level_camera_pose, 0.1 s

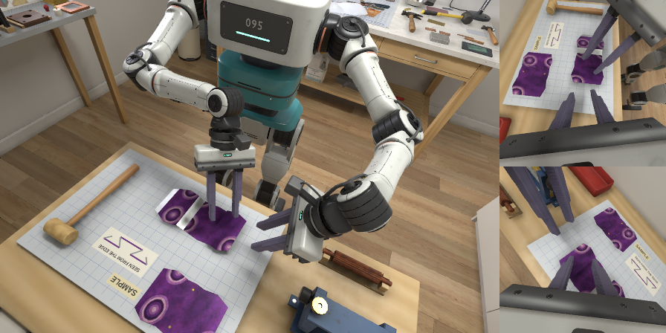R -13 551 327, 3 87 -50, -95 -13 -27, 45. L 72 536 263, -48 85 20, 24 -9 97, 40. Base. Camera 1491, 7 75 65, 100 -9 0
R497638332503587450405487473045 L518634316452585520524491597040 B500500500

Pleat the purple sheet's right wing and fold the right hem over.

R489637335510588454409489459041 L512633319447583519510484598040
